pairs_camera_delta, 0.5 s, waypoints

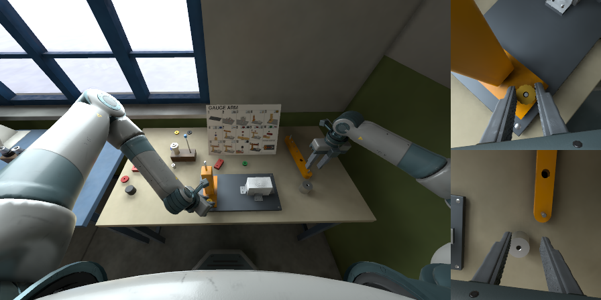R 420 75 714, 0 64 77, 100 -2 1, 46. L -76 244 709, 28 34 90, 76 50 -43, 30. Base. Head 0 50. Camera 737, 0 -64 -77

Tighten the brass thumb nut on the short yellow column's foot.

R: position x=+0 y=+0 z=+0 rotation rx=+0.0 ry=+0.1 rz=+0.0 | L: position x=-2 y=-2 z=-1 rotation rx=+0.4 ry=+29.6 rz=+35.9 grip=-3 | base forward=+0 left=+0 turn_left=+0.0 | head pan=-0.1 tilt=+0.0
